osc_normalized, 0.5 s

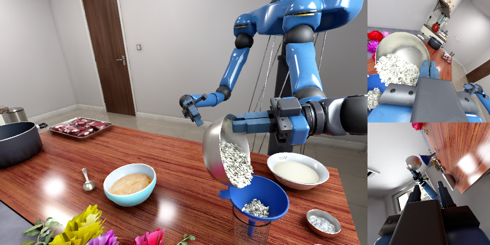R 576 232 128, 8 100 -6, -38 -3 -92, 45. L 622 626 257, 88 -46 -10, -39 -83 39, 6. Camera 835 966 422, -24 -90 -37, -96 28 -6

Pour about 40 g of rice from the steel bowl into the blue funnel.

[0.000, 0.000, 0.000, 0.000, 0.000, 0.000, 0.03, 0.000, 0.000, 0.000, 0.000, 0.000, 0.000, 1.00]
